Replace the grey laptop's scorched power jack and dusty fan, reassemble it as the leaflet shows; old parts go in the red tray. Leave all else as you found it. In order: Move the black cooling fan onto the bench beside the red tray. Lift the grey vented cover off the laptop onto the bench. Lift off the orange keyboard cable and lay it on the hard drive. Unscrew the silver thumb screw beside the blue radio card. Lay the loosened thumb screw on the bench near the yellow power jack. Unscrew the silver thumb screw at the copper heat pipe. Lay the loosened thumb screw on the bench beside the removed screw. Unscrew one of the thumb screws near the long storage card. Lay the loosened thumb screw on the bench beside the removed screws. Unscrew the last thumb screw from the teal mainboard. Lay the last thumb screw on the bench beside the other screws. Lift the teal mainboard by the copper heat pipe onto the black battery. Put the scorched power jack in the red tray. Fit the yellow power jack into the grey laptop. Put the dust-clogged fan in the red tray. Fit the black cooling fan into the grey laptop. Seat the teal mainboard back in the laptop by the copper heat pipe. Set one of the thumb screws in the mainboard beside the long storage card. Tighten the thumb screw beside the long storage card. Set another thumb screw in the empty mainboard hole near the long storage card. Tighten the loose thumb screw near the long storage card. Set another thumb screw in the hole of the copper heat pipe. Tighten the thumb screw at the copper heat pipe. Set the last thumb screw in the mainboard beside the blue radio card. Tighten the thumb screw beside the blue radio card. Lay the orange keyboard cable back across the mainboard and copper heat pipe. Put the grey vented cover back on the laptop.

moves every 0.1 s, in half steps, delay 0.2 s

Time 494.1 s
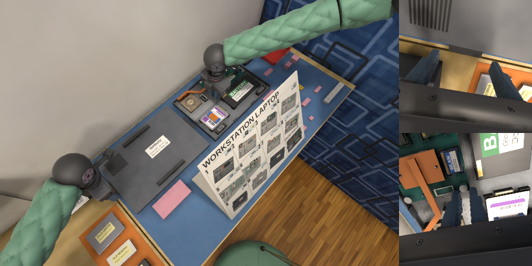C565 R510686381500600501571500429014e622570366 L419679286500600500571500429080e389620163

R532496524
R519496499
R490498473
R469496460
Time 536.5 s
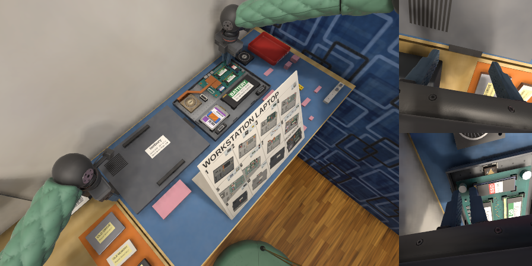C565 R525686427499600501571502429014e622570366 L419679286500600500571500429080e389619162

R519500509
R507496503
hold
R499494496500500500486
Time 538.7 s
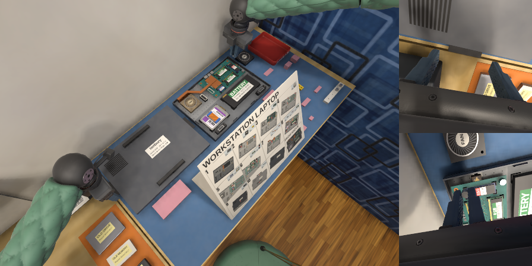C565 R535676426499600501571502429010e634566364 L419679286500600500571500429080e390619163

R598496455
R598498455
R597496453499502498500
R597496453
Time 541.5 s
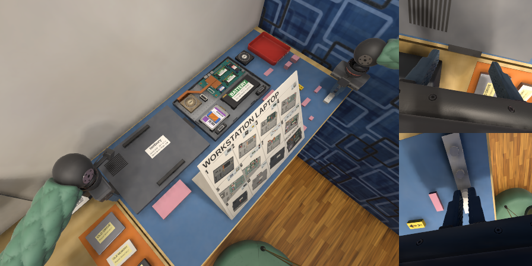C565 R634687383500600500570500429010e714573304 L419679286499600500571500429080e390619163

hold
hold
hold
R500498497500500500510
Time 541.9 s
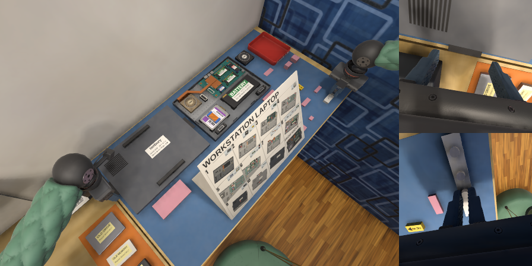C565 R634689384500600500570500429010e713572305 L419679286499600500571500429080e390619163

R500496497500500500509
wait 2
R498494497
R498490497
R500486497
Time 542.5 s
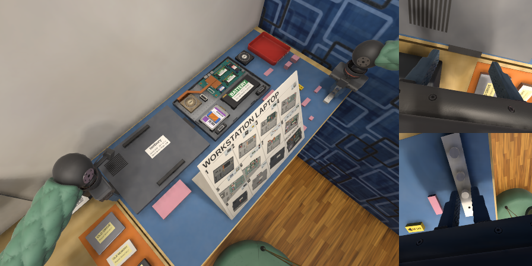C565 R634689384500600500570500429019e713572305 L419679286499600500571500429080e390619163

R499480498e496504505
R490458500e498508501
R476438505e496506505
R449448514500506500500
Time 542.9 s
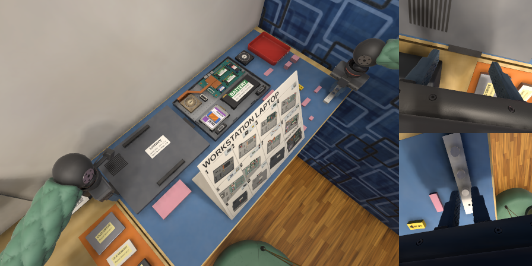C565 R634687384500600500570500429019e714573304 L419679286499600500571500429080e390619163

R420468525500512500500
R403486533500514500500
R400494532500514500500
R402496531500514500500
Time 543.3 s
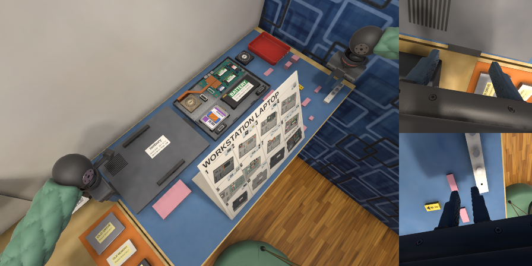C565 R626678386500600500568500427019e710573309 L419679286499600500571501429080e390619163

R403496530500512500500
R404494527501512502500
R401494529501512502500
R402496531500512500500
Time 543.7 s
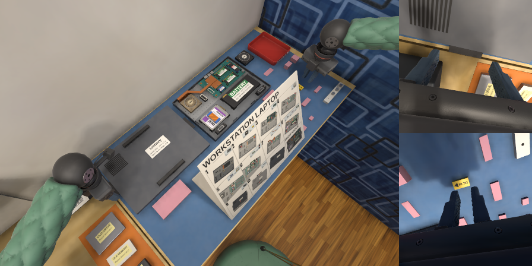C565 R602678395500600500559499419019e696570327 L419679286500600500571500429080e390619163

R402496531500514500500
R403496530500514500500e402488573
R402496531501512502500e396486572
R400494532503512500500e393490564
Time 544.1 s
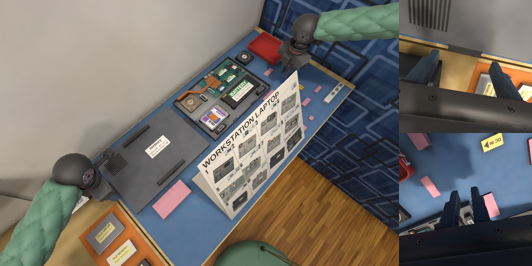C565 R580677401500600500551500414019e679568342 L419679286499600500571500429080e390619163

R403494530502512499500e393496560
R403494530500514500500e389496555
R408500529501514502500e390498549
R431516520501508502500e411508534
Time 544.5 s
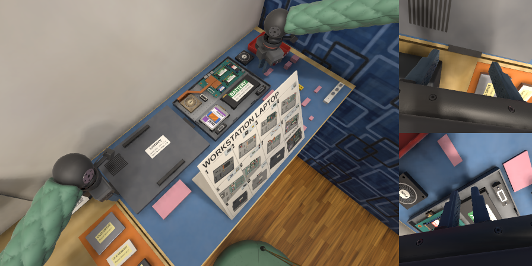C565 R561678408500600500544500410019e659566354 L419679286499600500571500429080e390619163

R463528510500504500500
R487522502
hold
hold
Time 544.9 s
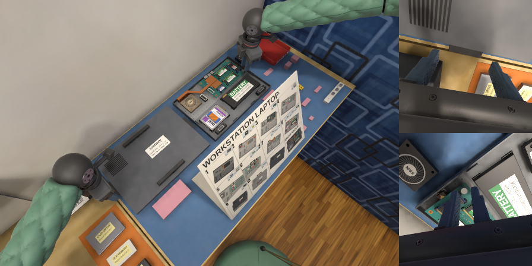C565 R543681414500600499536499407019e643566361 L419679286500600500571500429080e390619163

R500494497
hold
hold
R500504497
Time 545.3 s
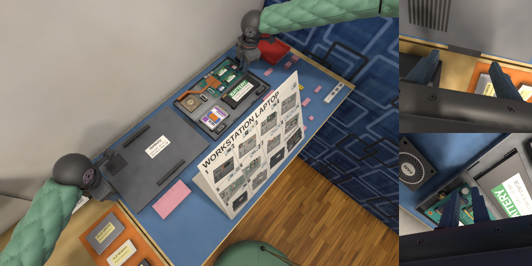C565 R543682414500600500536500407019e642566361 L419679286499600500571500429080e390619163

R500508497
R500512497
R500510497
R500506497
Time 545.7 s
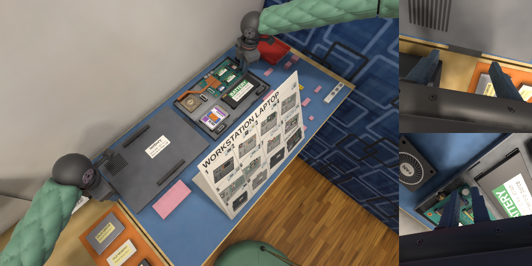C565 R543684414500600500536500407019e642567361 L419679286500600500571500429080e390619163

hold
hold
R500498497501500502481
hold
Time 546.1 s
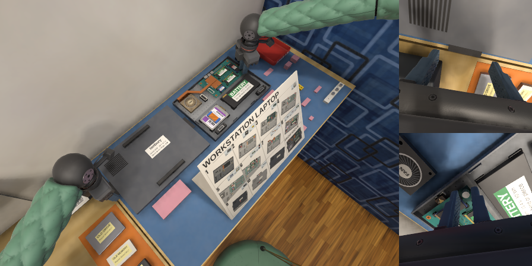C565 R543686414500600500536500407019e641568362 L419679286499600500571500429080e390619163

hold
hold
hold
hold
R500496497502476499500
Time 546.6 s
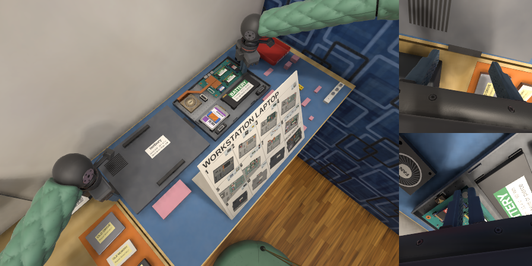C565 R543686414499600500536500407009e642568361 L419679286499600500571500429080e390619163

R500496497502434499500e480504507
R500496497500404500500
R499498496500396500500e480506507
R499498498500404500500
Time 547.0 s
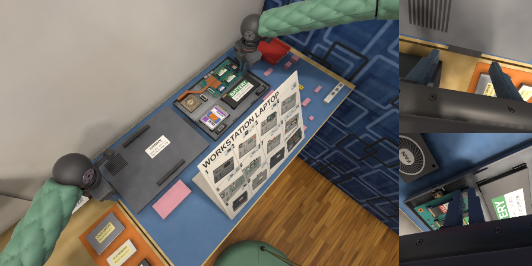C565 R543686414500600500563500422009e641568361 L419679286499600500571500429080e390619163

R499498498500434500500
R499498498500464500510
R500498497500486500504e477500506
hold
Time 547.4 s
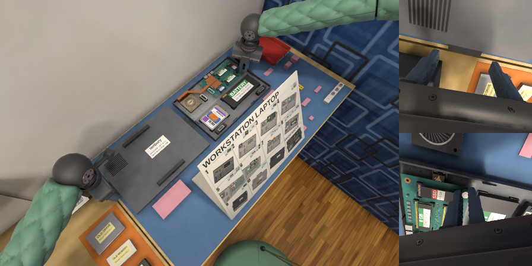C565 R543686414500600500596500471010e642569361 L419679286499600500571500429080e389620163

hold
hold
hold
R500496497500518500500
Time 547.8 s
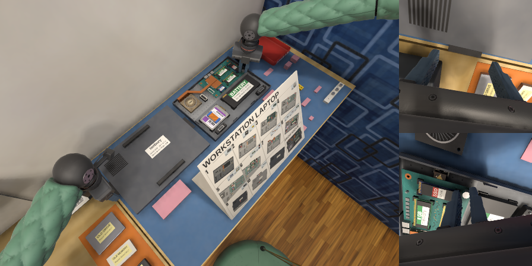C565 R543686414500600500597500475014e641568362 L419679286500600500571500429080e390618163

R500496497500558500500
R500498493502582503500e485502506
R493498480510564510500
R488498477514538517500
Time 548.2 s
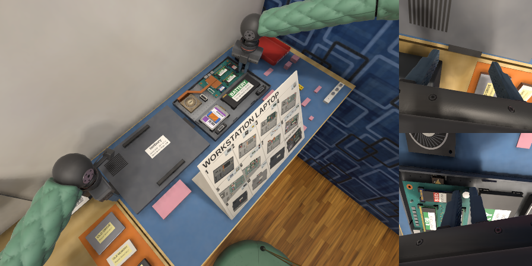C565 R543686414499600500590500456014e641568361 L419679286499600500571500429080e390618163

R486498490514516517500
R493496507511504512500
R513494525506500505500
R532496534
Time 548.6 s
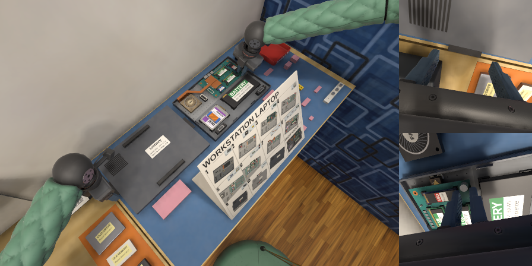C565 R541686412490599510570514430014e646568360 L419679286499600500571500429080e390619163

R530498521
R513500493
R486498470
R468494462
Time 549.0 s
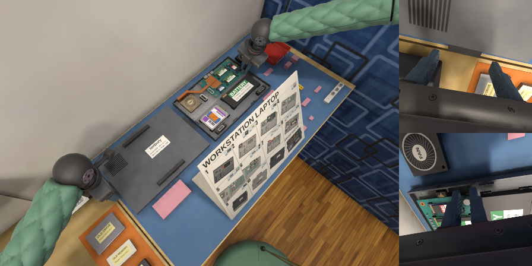C565 R545687416488599512570517430014e650569358 L419679286499600500571500429080e390619163

R469494473
R486494500e468498513
R513494525e477500509
R533496536e492504503
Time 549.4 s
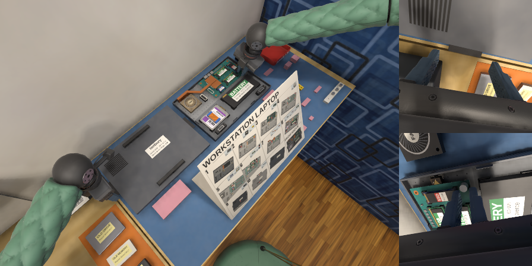C565 R541686412488598513570518431014e649569359 L419679286500600500571500429080e390619163

R532498524
R513500493
R485498469
R468494462
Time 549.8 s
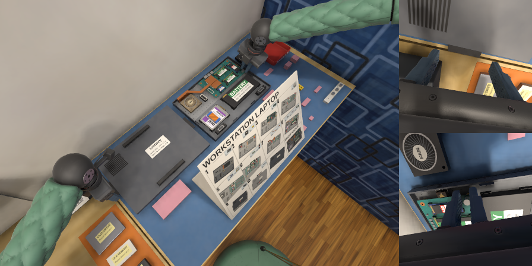C565 R545687416488599512570517430014e650568358 L419679286499600500571500429080e390619163

R469494473
R487494499
R515494524
R534496534e492498503
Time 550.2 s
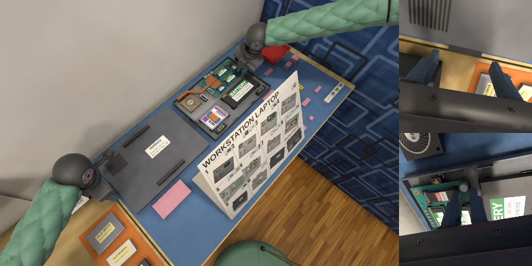C565 R540686412488598513570518431014e648569359 L419679286500600500571500429080e389619163

R536498523
R515500494
R486500470
R468498459499500498500
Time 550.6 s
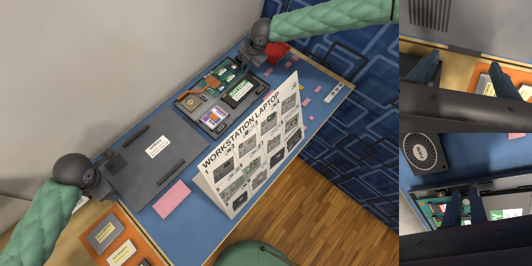C565 R545686416488598512570517430014e650568358 L419679286499600500571500429080e390619163

R472494471
R489492498495500496500
R512494521495500496500
R529498526497500495500
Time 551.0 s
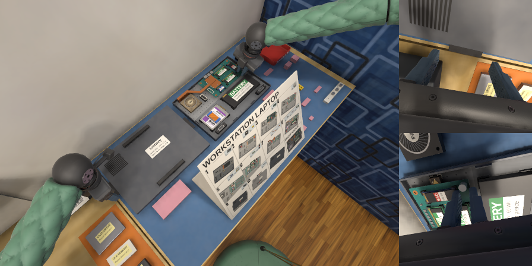C565 R540686412488599512570517430014e648568359 L419679286500600500571500429080e390619162

R529498516498500497500
R518498494498500497500
hold
R505496489
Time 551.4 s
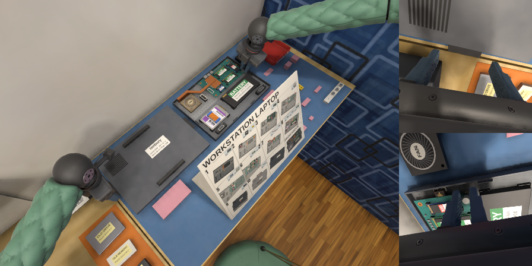C565 R545686416491599508570512430014e648569359 L419679286499600500571500429080e390619163

hold
hold
R489496474496498498500e469498512
R473496463495498496500
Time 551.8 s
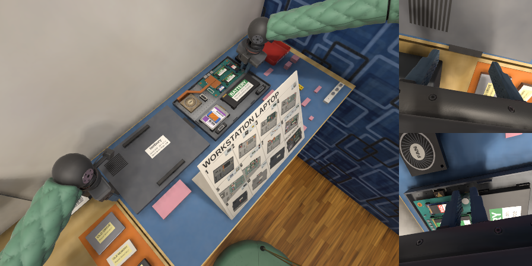C565 R545686416492599509570512430015e648569359 L419679286500600500571500429080e390619162

R473496473494500495500
R486496498494500495500
R510496520
R530496532497500495500
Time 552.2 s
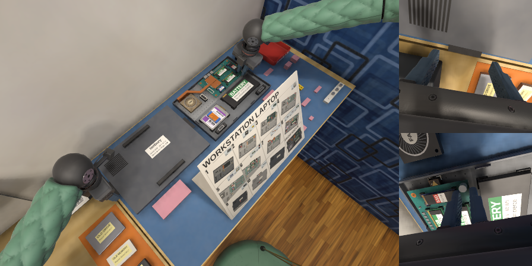C565 R541686412493600507570510429014e645568360 L419679286499600500571500429080e390619163

R532496521497500495500
R518496494498500497500
R492496471498500497500
R468494459497500495500e459498515
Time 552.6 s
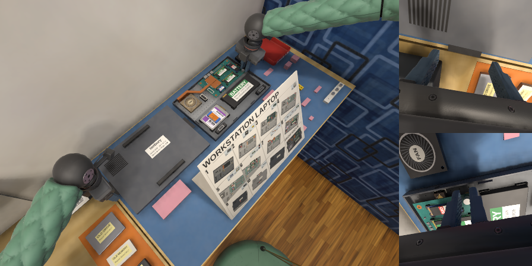C565 R545686416497600503571504429014e644568360 L419679286499600500571500429080e390619163

R468494469e453500517
R481494494496498498500e454506515
R510494520e473506510
R530498532499500498500
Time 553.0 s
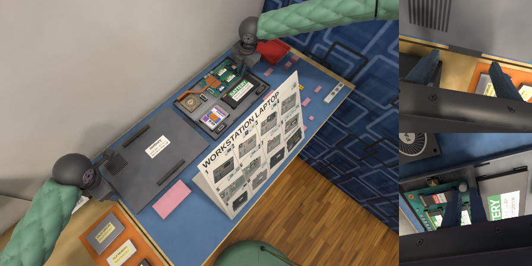C565 R541686412499600501570502429014e641567362 L419679286500600500571500429080e389619162

R532498521
R518496494
R491496470
R469496460
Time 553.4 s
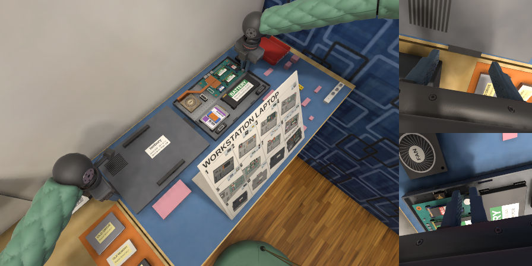C565 R545686416500600500571500429014e642568361 L419679286499600500571500429080e389620163

R472496471
R487496495
R504496509
R519498513
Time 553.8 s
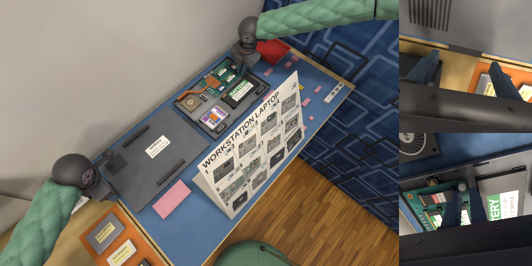C565 R540686411500600501571500429014e641568362 L419679286500600500571500429080e389620162

R517498510
R506496501
hold
R500496497500500500486
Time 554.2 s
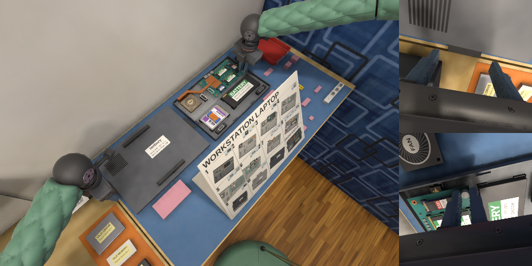C565 R543686414500600500571500429014e642568361 L419679286499600500571500429080e389620163

hold
R500496497
hold
hold
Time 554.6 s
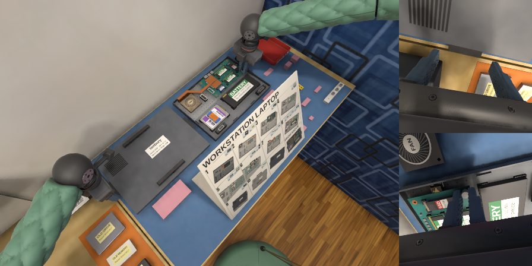C565 R543686414500600500571500429010e642568361 L419679286500600500571500429080e389620163

R500492497
R500490497e477496506
hold
hold
hold
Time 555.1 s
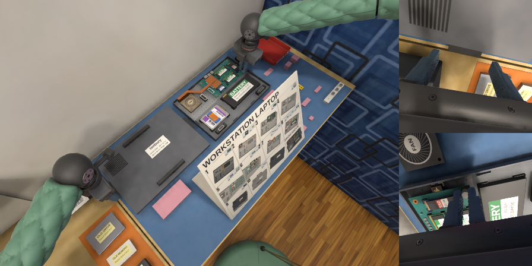C565 R543685414500600500571500429010e642568361 L419679286499600500571500429080e390619163

R500494497
hold
hold
hold
R499494496
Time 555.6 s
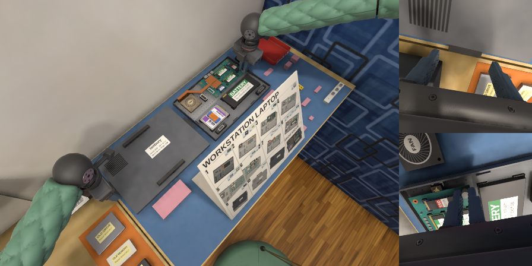C565 R543685414500600500571500429010e641567361 L419679286499600500571500429080e390618163

hold
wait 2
R500488497e490514503 Le501514512
R504478495
R519458489
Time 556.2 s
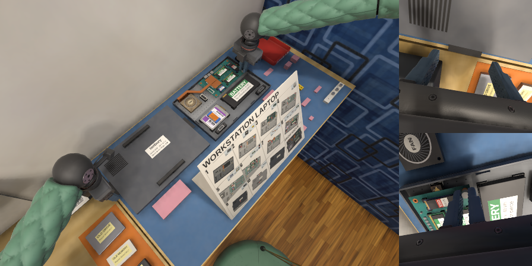C565 R543685414500600500571500429010e641567361 L419679286499600500571500429080e390618163

R537440483
R567456470
R589482459
R596496456e572502463 Le503504510
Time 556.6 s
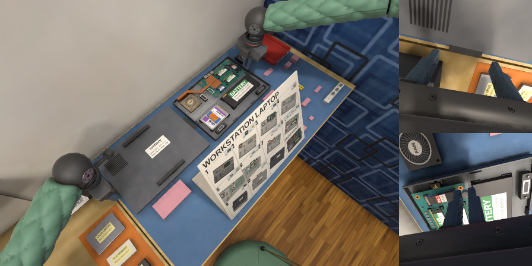C565 R545679413500600500571500429010e650566358 L419679286500600500571500429080e389620163

R596498456
R595498457
R596498456
R596496456
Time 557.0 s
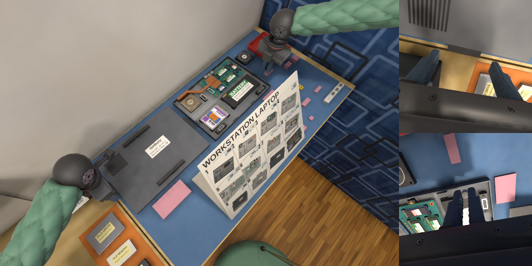C565 R567675404499600500571501429010e670567348 L419679286499600500571500429080e389620163

R596496456
R596496456
R599498456
R599496456e562512431
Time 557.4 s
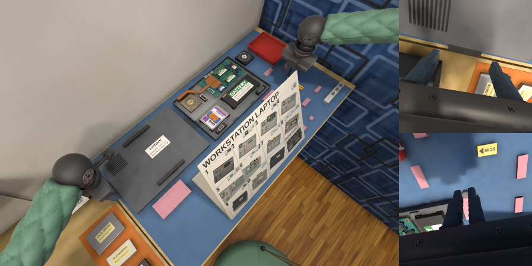C565 R586675396500600500571501429010e689570334 L419679286500600500571500429080e389620163

R596496456e559514428
R599498456e559518421
R592502456
R578514464
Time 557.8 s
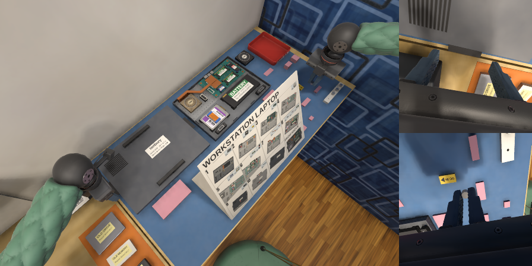C565 R610675386500600500571500429010e706573316 L419679286500600500571500429080e389620163

R555526473
R531540485
R516548491
R505530497
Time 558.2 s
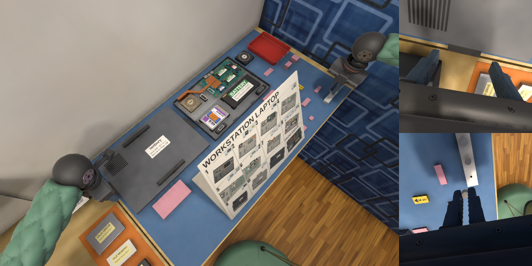C565 R626678379499600500571501429010e715574302 L419679286499600500571500429080e390619163

hold
hold
hold
R500502497
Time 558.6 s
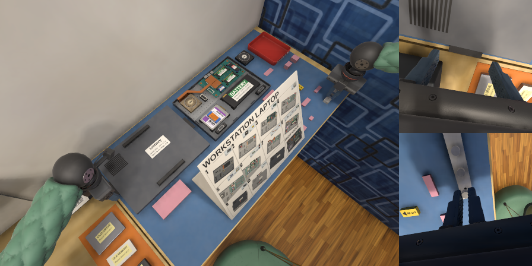C565 R629686378500600500571500429010e714573303 L419679286500600500571500429080e390619163

R499510498502502499500e490506517
R499512498
R499510498
R499504496
